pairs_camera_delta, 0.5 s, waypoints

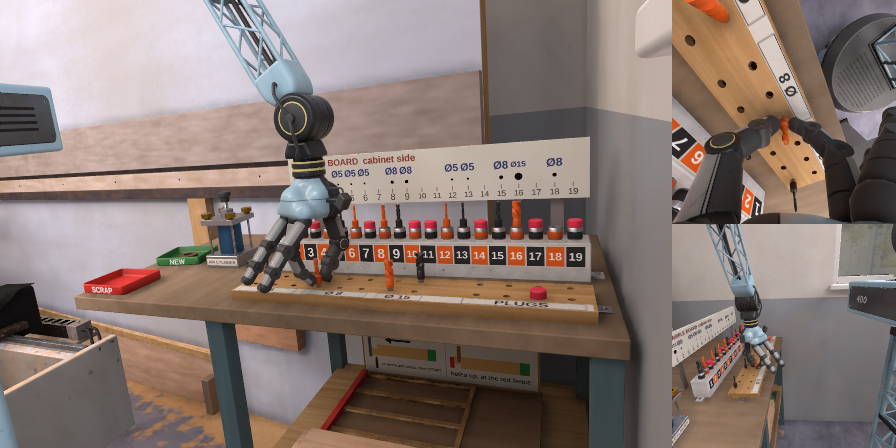R -34 88 888, 8 98 18, -80 17 -57, 10, tips 0 -18 176, 30 124 157, 0 15 178, -30 124 157. Base. Camera 311, -10 -97 -20

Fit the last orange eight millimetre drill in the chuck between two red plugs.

position x=+7 y=-27 z=-7 grip=-10 thumb thumb_x=+0 thumb_y=+25 thumb_z=-13 index index_x=+0 index_y=-15 index_z=+11 middle middle_x=+0 middle_y=-37 middle_z=-21 ring ring_x=+0 ring_y=-15 ring_z=+12 | base forward=+0 left=+0 turn_left=+0.0
